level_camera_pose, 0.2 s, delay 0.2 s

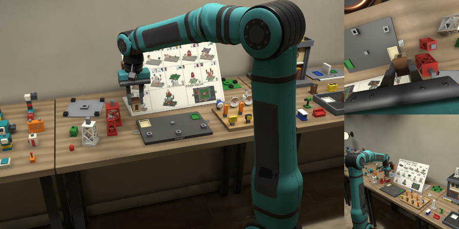R -140 591 1190, -1 100 0, -97 0 -26, 33. Camera 707, 0 48 88, 100 0 0
R465648548499600500403500474033

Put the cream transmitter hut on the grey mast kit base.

R473661547500600500404500472022
